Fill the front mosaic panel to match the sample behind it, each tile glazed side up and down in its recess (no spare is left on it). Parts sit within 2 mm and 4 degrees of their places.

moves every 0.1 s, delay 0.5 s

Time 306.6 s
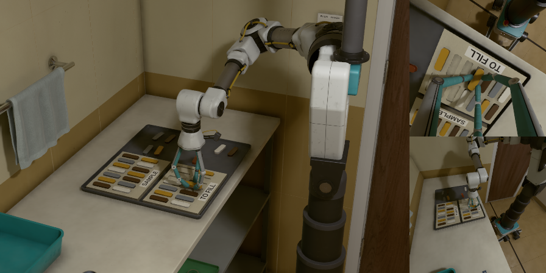C529 R487787691500600500461500408022t500481700i514508699m486508699e542686758

Rt500502500i500499500m500499500
Rt500499500i501500500m499500500
Rt500499500i501501500m499501500
Rt500498500i502501500m498501500
Rt500498500i503501500m497501500
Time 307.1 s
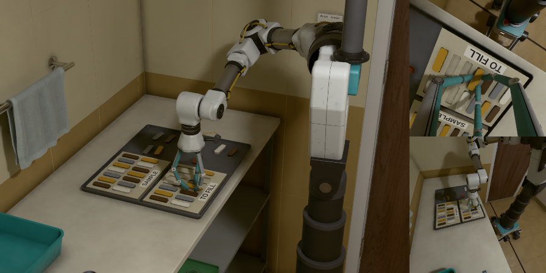C529 R487789691500600500460500408022t500481700i514508699m486508699e542687758

Rt500497500i503501500m497501500
Rt500497500
hold
hold
hold
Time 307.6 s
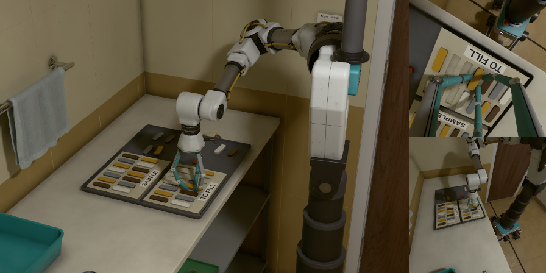C529 R487789691500600500460500408026t500479700i515510699m485510699e542687758

R501493499t500501500
R500488500t500499500i501501500m499501500
R498485505500504500500t500499500i502501500m498501500
R495486511500508500500t500499500m497501501
R489488523500515500500i502501501
R482491534500522500500t500501500e512491509
R477494545500529500500e511491508
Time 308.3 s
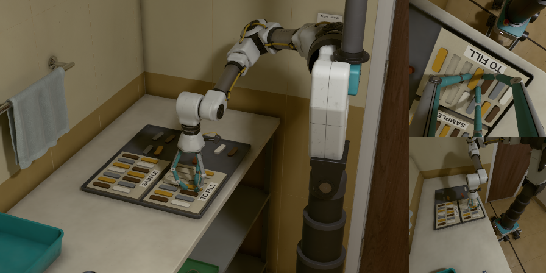C529 R487789692500600500460500408031t500476700i518511699m482511699e542687758

R473496553501534500500
R471497559501537500500
R470498562501539501500
R469498563500540501500
R469499562500540501500
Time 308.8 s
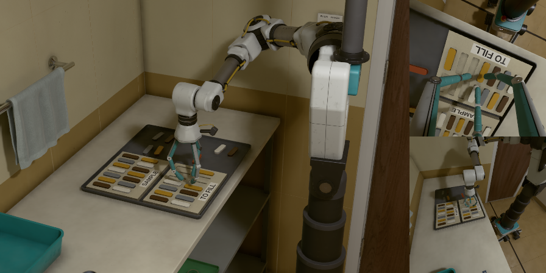C529 R483784699500600500446500416036t500475700i521512700m480512700e545684760

R470498559500538500500e494498497
R472498555501535500500
R476498549501531500500
R479499542501527501500
R483500534501522501500
